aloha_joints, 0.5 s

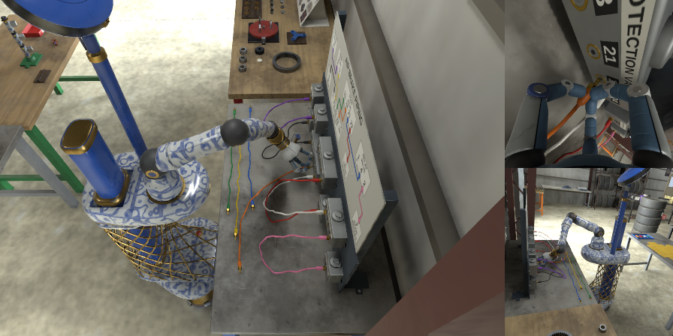R joints 0 60 41 97 69 -63 -23, 656 158 74, 68 -31 -67, 32 -69 65, 9, tips 0 -13 132, 9 5 128, -10 10 133. Torso joints 572. Base. Camera 475 -745 1305, -4 59 -81, 100 3 -3
[0.008, 1.048, 0.720, 1.698, 1.207, -1.102, -0.394, 0.06, 0.000, -0.013, 0.132, 0.009, 0.005, 0.128, -0.010, 0.010, 0.133, 0.572, 0.000, 0.000, 0.000]

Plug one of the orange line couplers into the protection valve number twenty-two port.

[0.007, 1.062, 0.708, 1.674, 1.195, -1.092, -0.404, 0.00, 0.000, -0.009, 0.130, 0.010, 0.005, 0.129, -0.005, 0.004, 0.129, 0.572, 0.000, 0.000, 0.000]
